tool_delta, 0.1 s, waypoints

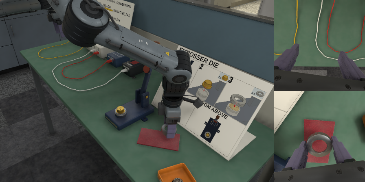R 122 586 613, 0 100 0, 3 0 -100, 57. L -451 460 1292, 10 99 -2, 53 -7 -84, 94. Base. Camera 655, 0 56 83, 100 0 0

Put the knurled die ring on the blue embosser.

R473481468500499483490 L500500500 B500500500
